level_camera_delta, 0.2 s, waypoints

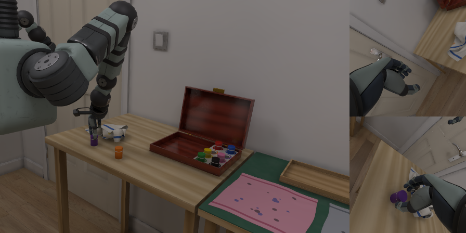R -291 424 1039, 1 100 0, -40 0 92, 40, tips 13 12 105, 20 66 106, 5 65 105, -8 34 55. L -500 240 1284, 0 100 0, -76 0 -66, 36, tips 13 -15 104, 18 -64 106, 4 -64 105, -10 -64 102. Base. Camera 470, 2 30 95, 100 -8 0

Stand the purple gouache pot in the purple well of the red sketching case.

R500505500500500500491t500505500i500494500m500495500r500500500 L500500500500500500499t500500500i500500500m500500500r500500500
